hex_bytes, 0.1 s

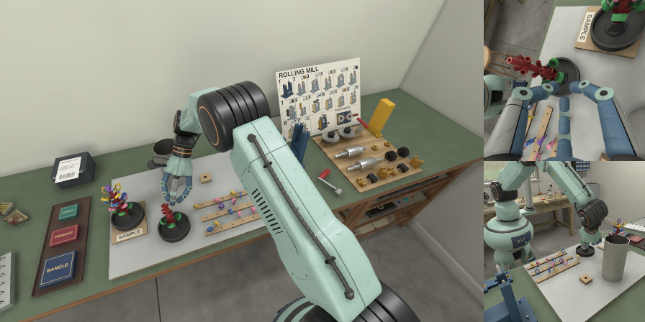R -224 636 426, -22 79 -57, -14 55 82, 20, tips 0 -18 147, 16 9 146, -16 9 146. Base. Camera 736, 0 73 68, 100 0 0

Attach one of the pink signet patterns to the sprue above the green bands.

7378307B870D7248A9DB2800800800800800800800800800800800800
